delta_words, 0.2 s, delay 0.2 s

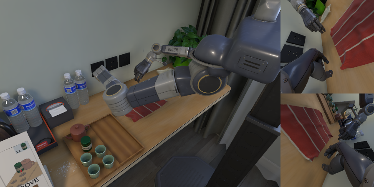R 23 652 1020, -28 94 19, -56 0 -83, 26, tips 15 26 125, 24 67 125, 6 67 125, -10 40 66, -22 39 59. L -156 654 866, -28 94 19, -57 0 -82, 15, tips 15 -26 124, 15 -68 126, 6 -44 74, -10 -41 66, -21 -39 59. Base. Camera 1472, 3 61 79, 100 -4 0

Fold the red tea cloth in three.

R right 1 down 1 away 2 close 1t500500500i500500500m500500500r500500500l501500500 L right 0 close 1t500501500i500500500m500500500r500500500l500500500 B500500500
